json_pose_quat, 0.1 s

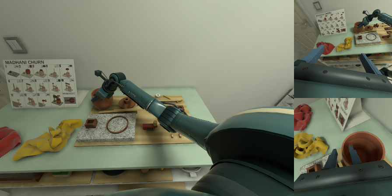R 686 -74 114, 53 53 -66, 70 -71 0, 36. L 305 306 402, 79 -34 -52, -56 -74 -37, 110. Base. Head -32 39. Camera 102 -46 520, 66 -42 -63, -54 -84 0
{"right": {"position": [0.686, -0.074, 0.114], "rotation": [0.157, -0.843, -0.345, -0.381], "gripper": 0.036}, "left": {"position": [0.305, 0.306, 0.402], "rotation": [0.009, -0.793, 0.358, -0.492], "gripper": 0.110}, "base": [0.000, 0.000, 0.000], "head": [-0.565, 0.676]}

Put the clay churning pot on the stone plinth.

{"right": {"position": [0.687, -0.075, 0.114], "gripper": 0.000}}
